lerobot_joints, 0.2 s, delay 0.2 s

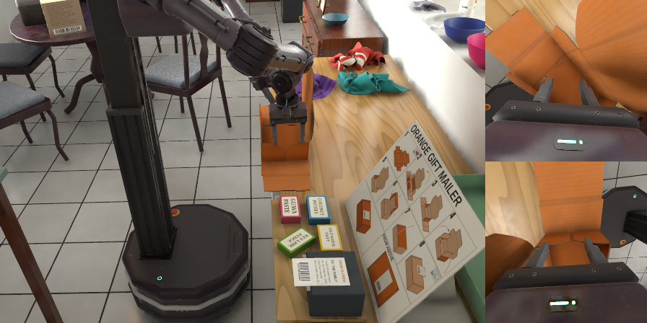R joints 62 34 -99 94 -64 -27 56, 403 -121 822, 4 0 -100, -100 0 -4, 71. L joints 30 44 -80 115 -27 -68 -28, 378 87 853, 46 -3 -89, 61 -72 34, 51. Torso joints 838. Base. Camera 313 -1296 1560, -4 82 -57, 100 2 -4
{"right_j1.pos": 61.7, "right_j2.pos": 33.8, "right_j3.pos": -98.8, "right_j4.pos": 93.9, "right_j5.pos": -64.1, "right_j6.pos": -27.0, "right_j7.pos": 55.6, "right_grip.pos": 65, "left_j1.pos": 30.3, "left_j2.pos": 44.1, "left_j3.pos": -79.5, "left_j4.pos": 114.9, "left_j5.pos": -27.3, "left_j6.pos": -67.5, "left_j7.pos": -27.8, "left_grip.pos": 47, "t1.pos": 838.1, "forward.pos": 0.0, "left.pos": 0.0, "turn_left.pos": 0.0}

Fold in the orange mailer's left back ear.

{"right_j1.pos": 61.0, "right_j2.pos": 33.4, "right_j3.pos": -99.3, "right_j4.pos": 92.8, "right_j5.pos": -63.4, "right_j6.pos": -26.7, "right_j7.pos": 54.9, "right_grip.pos": 66, "left_j1.pos": 10.9, "left_j2.pos": 49.8, "left_j3.pos": -53.5, "left_j4.pos": 118.8, "left_j5.pos": -32.5, "left_j6.pos": -59.5, "left_j7.pos": 6.1, "left_grip.pos": 0, "t1.pos": 837.6, "forward.pos": 0.0, "left.pos": 0.1, "turn_left.pos": 0.0}
